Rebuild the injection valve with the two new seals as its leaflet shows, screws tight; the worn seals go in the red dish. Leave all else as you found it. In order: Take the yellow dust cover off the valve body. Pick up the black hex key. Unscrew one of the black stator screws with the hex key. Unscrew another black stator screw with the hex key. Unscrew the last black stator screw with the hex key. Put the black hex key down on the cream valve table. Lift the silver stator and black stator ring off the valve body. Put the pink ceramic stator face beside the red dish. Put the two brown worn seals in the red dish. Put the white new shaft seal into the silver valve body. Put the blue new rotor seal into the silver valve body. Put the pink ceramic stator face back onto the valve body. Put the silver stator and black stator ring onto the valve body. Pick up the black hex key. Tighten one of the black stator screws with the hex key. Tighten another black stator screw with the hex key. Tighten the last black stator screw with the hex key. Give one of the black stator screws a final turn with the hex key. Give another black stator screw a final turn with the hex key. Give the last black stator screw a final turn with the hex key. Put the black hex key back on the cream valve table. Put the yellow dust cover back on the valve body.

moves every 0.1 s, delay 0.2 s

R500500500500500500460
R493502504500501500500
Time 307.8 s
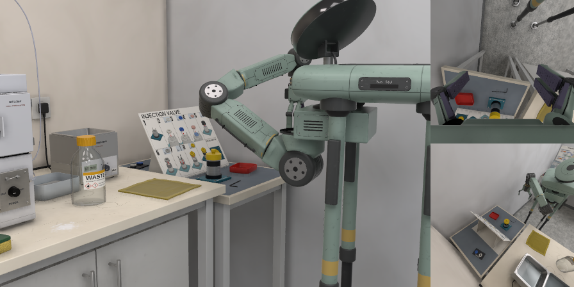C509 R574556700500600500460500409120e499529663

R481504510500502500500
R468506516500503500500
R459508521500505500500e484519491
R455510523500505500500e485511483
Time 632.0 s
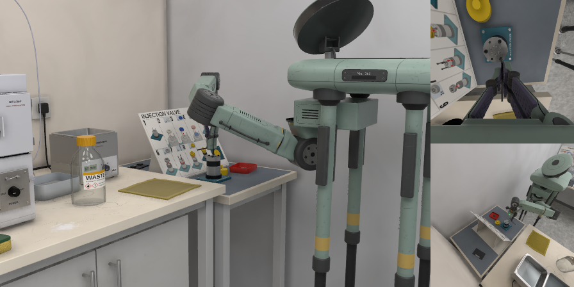C509 R496579735500600500582500443003e493533646

R508500502500441500500e500500503
R508500504500441499500e500499504
R507499506500441499500e499500506
R505500507500441500500e497504509
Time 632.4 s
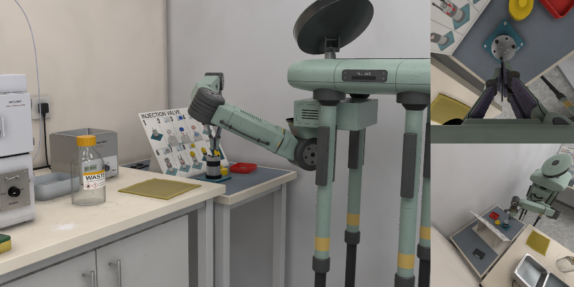C509 R499579735500600500596500527003e493532646

R504500508500443500500e497503509
R502500509500441500500e498501509
R500500509500442500500e500498509
R498500509500441500500e498502509
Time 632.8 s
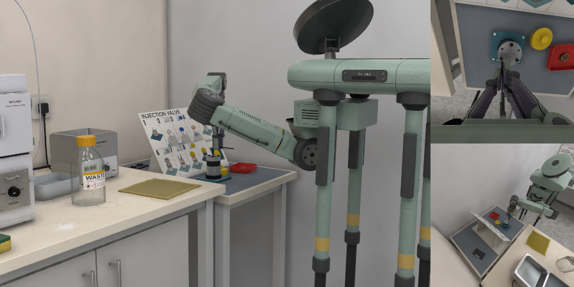C509 R502579738500600500541500591003e492533649

R497500508500444500500e499500507
R497500505500459500500e502495504
R498500503500476500500e503494501
R499500501500490500500
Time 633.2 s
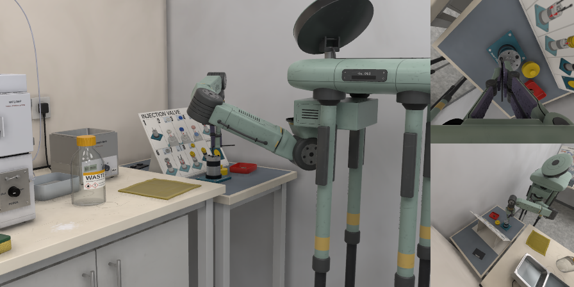C509 R501579741500600500460500592003e492533653

R500500500
hold
R500500500500500500500
R500500500
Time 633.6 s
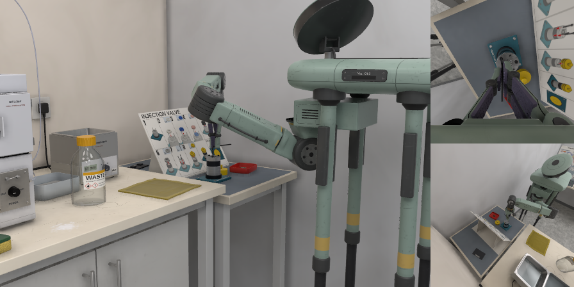C509 R501579742500600500441500581003e493531653

R500501500
R501502500
R501504500
R500504500
R500504500
hold
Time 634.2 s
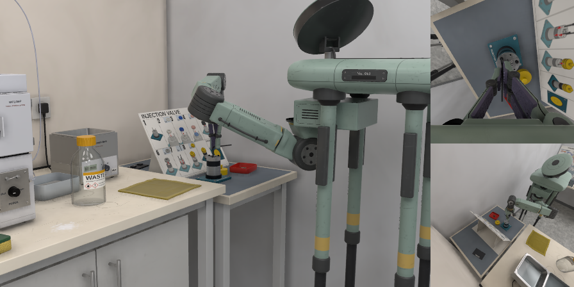C509 R501579742500600500441500580003e493532653

hold
R499501500
R499499500
R499501500
R500503499
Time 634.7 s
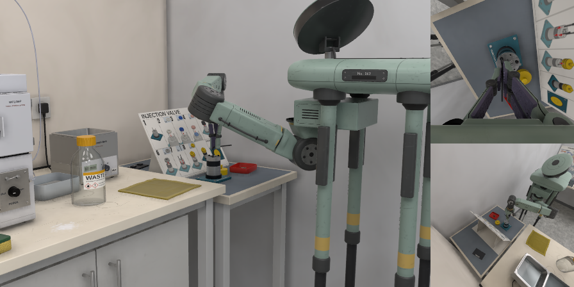C509 R501579742500600500441500581003e493531653

hold
R500502500
hold
hold
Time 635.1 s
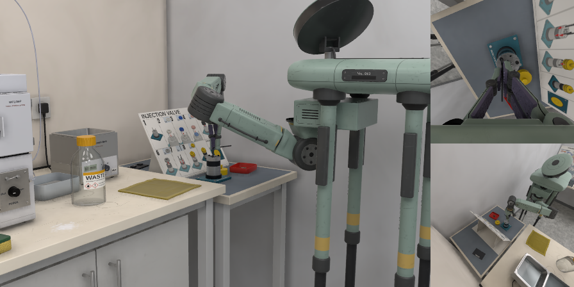C509 R501580742500600500441500581003e493532653

R502501497500522500500
R503500494500545500500
R503500492500554500500
R502500492500556500500e491524498
R500500492500555500500e492522498
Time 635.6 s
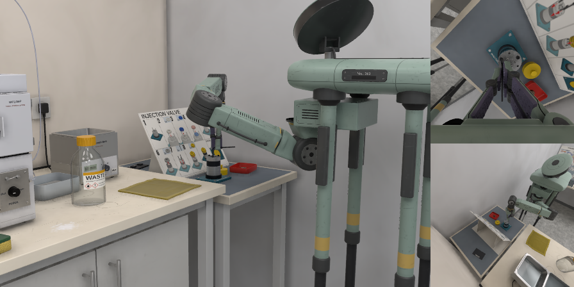C509 R502580740500600500479500598003e491535653

R498500492499555500500e497509495
R496500492499556500500e499504493
R495500493500556500500e501499492
R494500494500555500500e503494492
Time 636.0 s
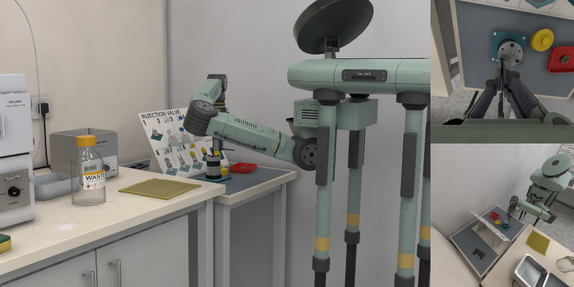C509 R501580736500600500566500575003e488543650

R493500496500556500500e501499495
R492500497499555500500e500501498
R492500499499556500500e500501499
R492500500500555501500e501498499
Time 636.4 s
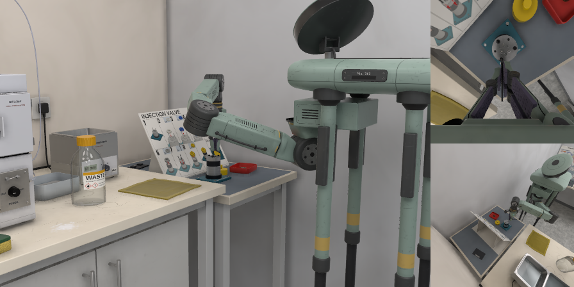C509 R499580735500600500599500513003e489542648

R492500502500556501500e499502501
R493500504500556500500e500499503
R494500505500555500500e500499505
R495500506500555500500e500497506
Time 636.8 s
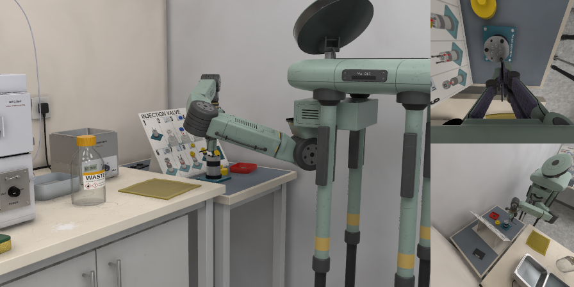C509 R495580735500600500577500436003e489543648

R496500507500556500500e499499507
R498500508500557500500e498502509
R500500508500556500500e500499508
R502500508500556500500e499502509
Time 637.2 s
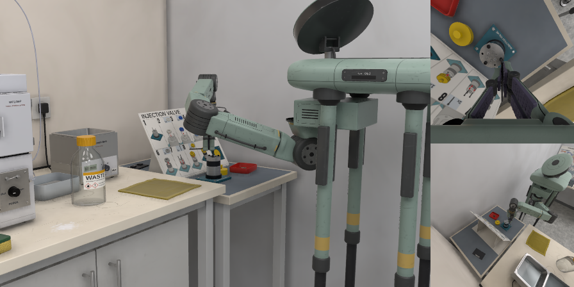C509 R493580738500600500507500400003e489542650

R503500508500555500500e499501508
R505500507500555500500e499501507
R506500506500555500500e498506507
R507500504500555500500e496513508
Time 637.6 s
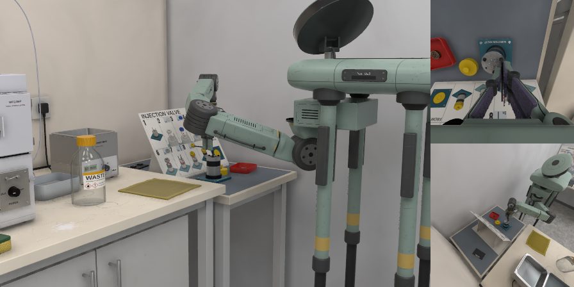C509 R494580742500600500431500428003e488542654

R507500503500551500500e495515508
R505497501500531500500e498506505
R501495500500506499500
R496496498500476499500
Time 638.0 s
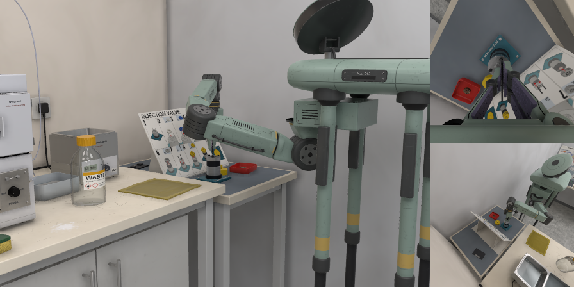C509 R497580744499600500400499495003e487546658

R493499497500454500500
R492500495500443500500
R494499494500443500500
R495500492500441500500
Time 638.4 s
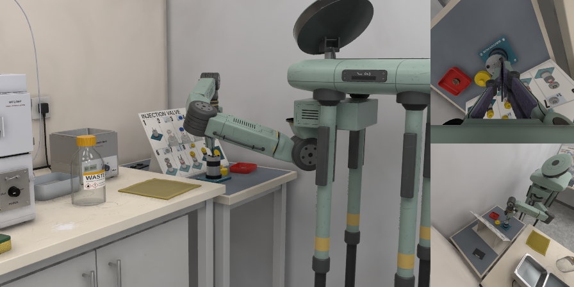C509 R495579743500600500411500454003e488544657

R497500492500441500500e506487488
R499500491500441500500e507486488
R501500491500441500500e509483487
R503500491500441500500e504493490
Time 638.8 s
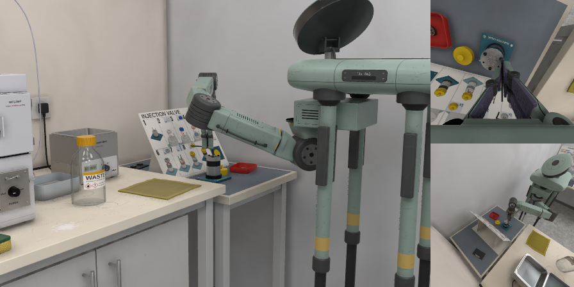C509 R493579739500600500477500403003e490537652

R505499492500442500500e501499492
R505500494500442500500e501500494
R507500495500442500500e500501496
R508500497500441500500e502498496
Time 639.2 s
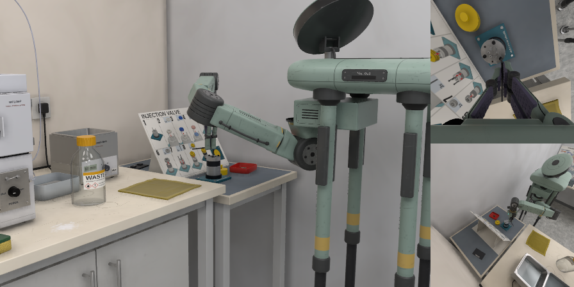C509 R494579736500600500559500419003e492533647

R508500498500442500500e502496498
R509500500500442500500e502497500
R509500502500442500500e499501503
R508500504500442500500e497504506
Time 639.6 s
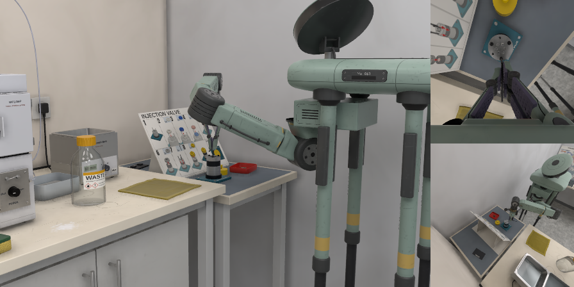C509 R498579734500600500600500494003e493533645

R507500506500441500500e498502507
R506500507500441499500e499500508
R504500508500441500500e498501508
R502500509500442500500e499500508
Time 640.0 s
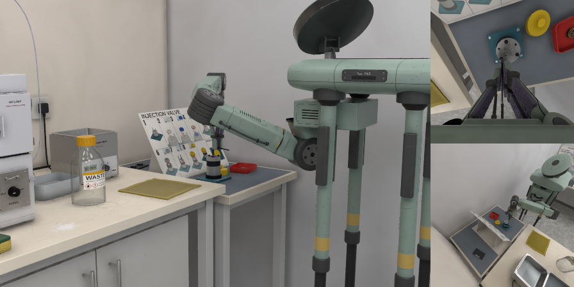C509 R501579736500600500569500572003e493533647

R500500509500442500500e499500508
R498499509500442500500e498502508
R497500508500444500500e498502507
R497501505500460500500e497506506
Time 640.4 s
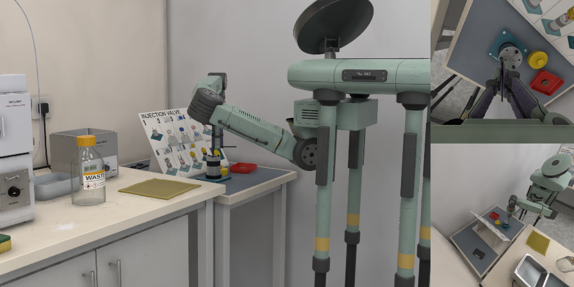C509 R502579740500600500490500599003e492533651

R498500503500477500500e498505503
R499500501500490500500
hold
hold
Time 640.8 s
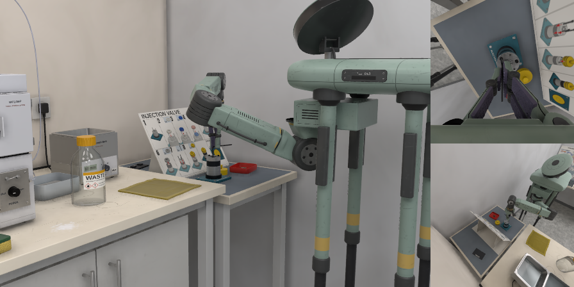C509 R501579742500600500442500582003e491535654

R500501500
R500502500
R500503500
R500504500
R500503500
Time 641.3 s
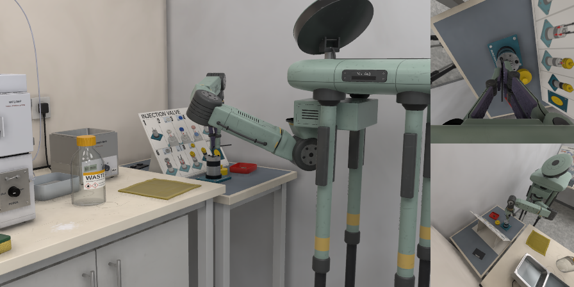C509 R501579742500600500442500581003e491535654

hold
R500501500
hold
R500501499500503500500
R502501497500522500500
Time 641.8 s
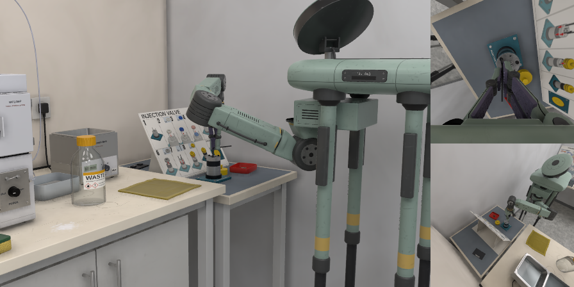C509 R501580742500600500442500581003e491535654

R503500494500543500500
R503500492500554500500
R501500491500555500500e495514496
R500500491500556500500e497509494
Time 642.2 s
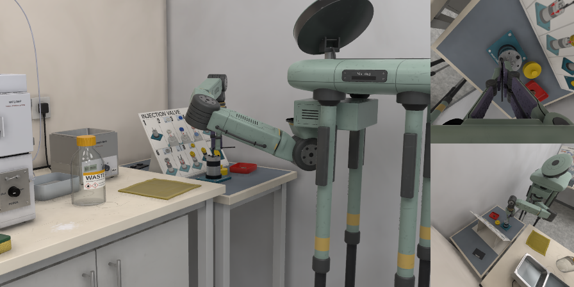C509 R502580740500600500480500598003e490538653

R498500492500555500500e500502493
R496500493499555500500e500501494
R495500493499556500500e501500494
R494500494500555500500e501500494
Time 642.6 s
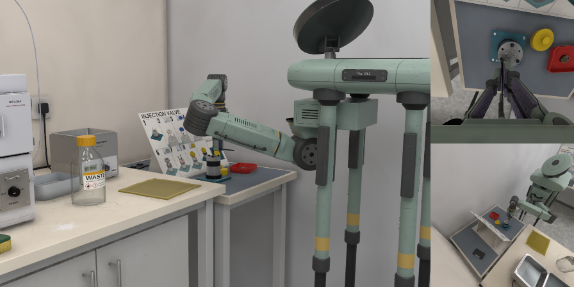C509 R501580737500600501558500581003e488542650

R493500496500555500500e502496494
R492500497499556500500e500500498
R492500499499555501500e500500499
R492500500500556501500e499503501
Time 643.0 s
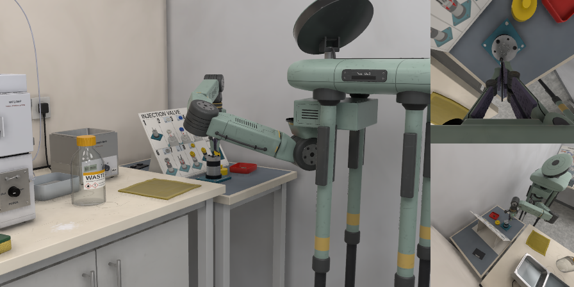C509 R498580735500600500599500513003e489542648

R492500502500555500500e501497500
R493500504500555500500e500499504
R494500505500556500500e500498504
R495500506500555500500e499501507
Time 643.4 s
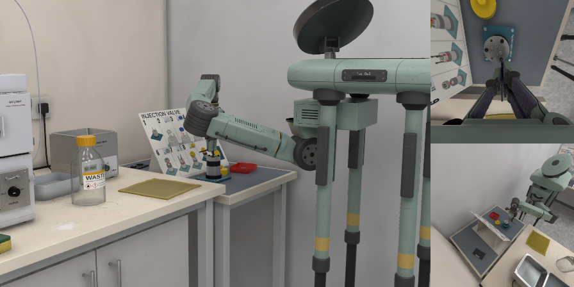C509 R495580735500600500577500436003e489542648

R497500507500555500500e499500508
R498500508500556501500e499500508
R500500508500556500500e499501509
R502500508500555500500e500498508
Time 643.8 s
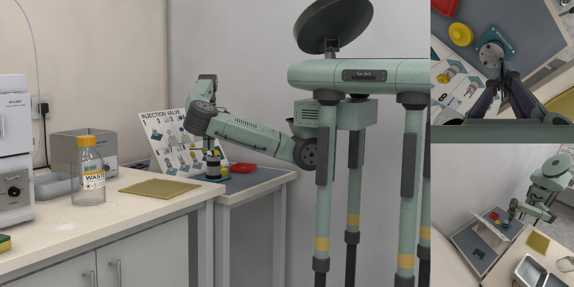C509 R493580738500600500505500400003e488543651

R503500508500556500500e499502508
R505500507500555500500e501496506
R506500506500555500500e500500506
R508500504500556500500e497508507
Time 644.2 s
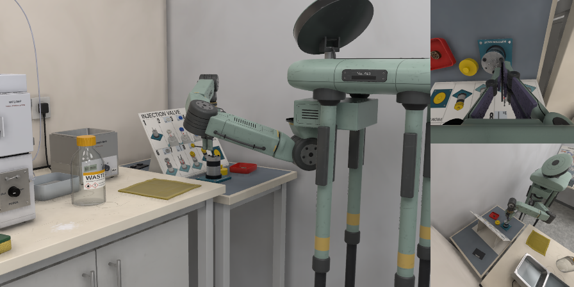C509 R494580742500600500431500428003e488543654

R507500503500551500500e495514507
R504497501500531500500e497508505
R501495500500506500500e500499501
R497496498500476500500e503491496
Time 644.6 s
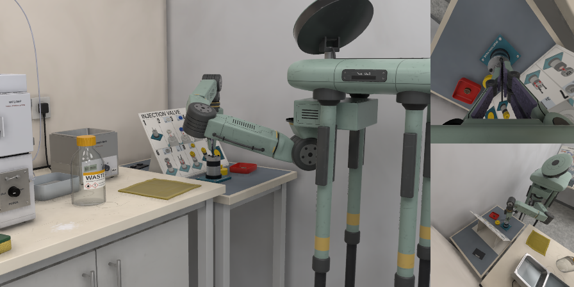C509 R497580744499600500400499496003e487545657

R493499497500454500500e505486492
R492500496500444499500e507482490
R494500494500442499500e507483489
R495499492500442500500e505489489
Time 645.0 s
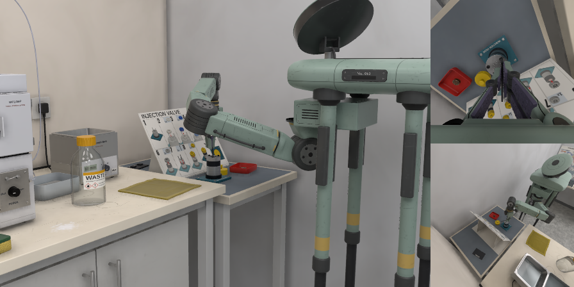C509 R495579742500600500416500446003e489540655

R497499492500443500500e505489489
R498500491500442500500
R501500491500442500500e504493489
R503500491500441500500e504495490
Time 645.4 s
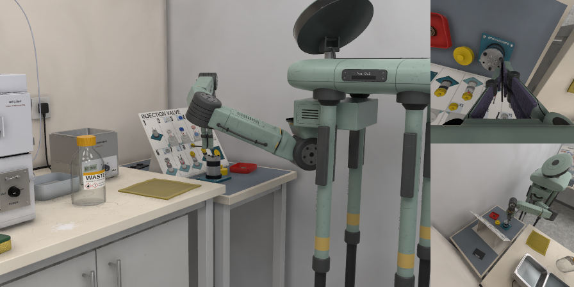C509 R493579739500600500476500403003e491536651

R504500493500443500500e502499492
R505500494500443500500e502498494
R507500495500442500500e500501495
R508500496500440500500e500501497
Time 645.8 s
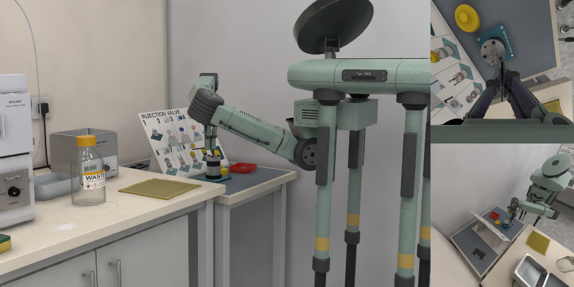C509 R495579736500600500567500425003e493533646

R509500498500441500500e501498498
R509500500500441500500e501499501
R509500502500441499500e500499503
R508500504500441499500e499500505
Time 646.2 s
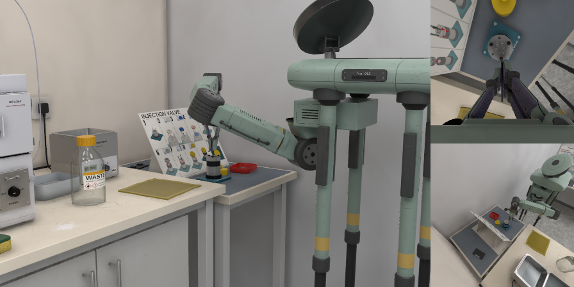C509 R498579735500600500600500503003e493533645

R507500505500442500500e497503507
R506500507500442500500e497505509
R504500508500441500500e499501509
R502500509500442500500e499500509
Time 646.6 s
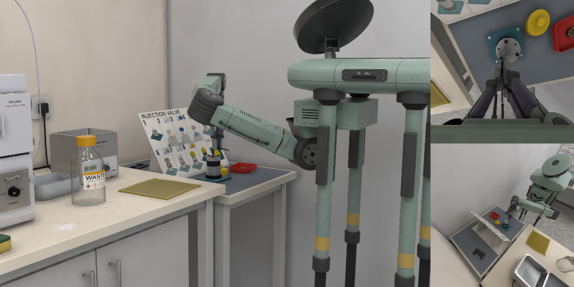C509 R501579737500600500562500579003e492534648

R501500509500441500500e500497509
R498500509500441500500e500497508
R496500508500444500500e498503508
R497500505500459500500e498503505
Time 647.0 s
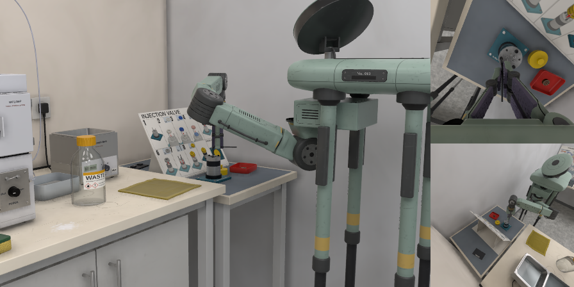C509 R502579741500600500481500598003e492533652

R498500503500476500500e501498502
R499499501500489500500
hold
hold
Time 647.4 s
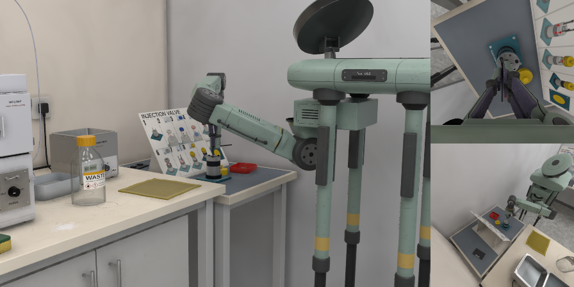C509 R501579742500600500442500582003e492533653

R500501500
R500502500
R500504500
R500505500
hold
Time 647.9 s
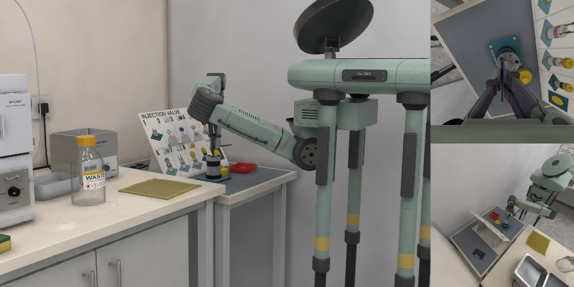C509 R501579742500600500442500581003e492533653

hold
hold
R502500497500523500500
R503500494500546500500
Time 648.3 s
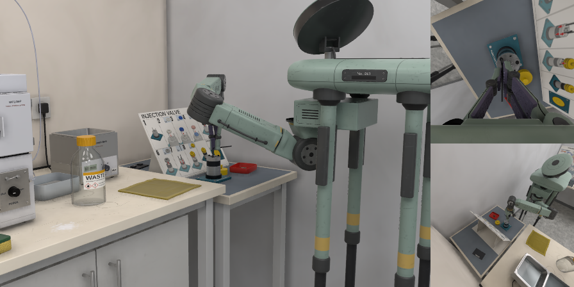C509 R501581742500600500442500582003e492533653

R503500492500553500500e491523498
R501500491500555500500
R500500492500555500500e497509494
R498500492500555500500e499504494
